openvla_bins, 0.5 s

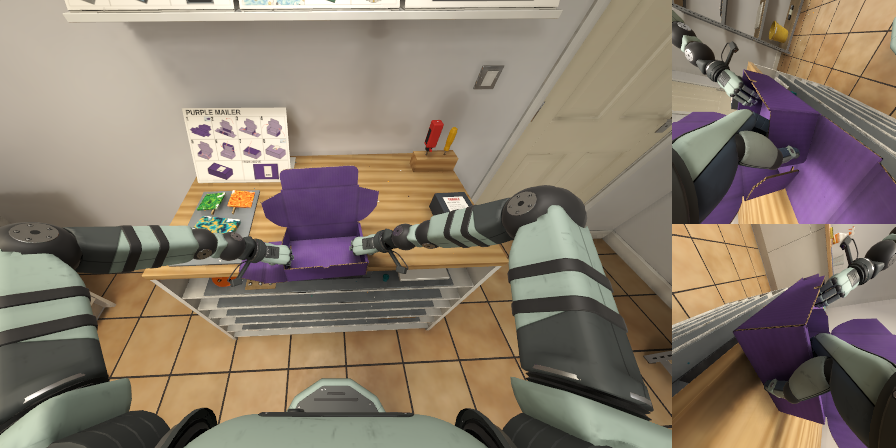R 80 94 760, -4 25 97, -100 3 -5, 8, tips 12 23 105, 18 43 105, 3 44 105, -11 44 103. L -165 121 723, -1 32 95, -100 2 -1, 0, tips 14 -35 104, 18 -45 105, 4 -42 105, -11 -40 102. Base. Head 0 50. Camera 1522, 0 -64 -77

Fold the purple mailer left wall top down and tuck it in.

128 128 128 128 128 128 94 128 123 128 128 140 128 128 140 129 129 139 127 128 128 128 128 128 128 0 128 128 128 128 128 128 128 128 128 128 128 128 128 128 128 128 128
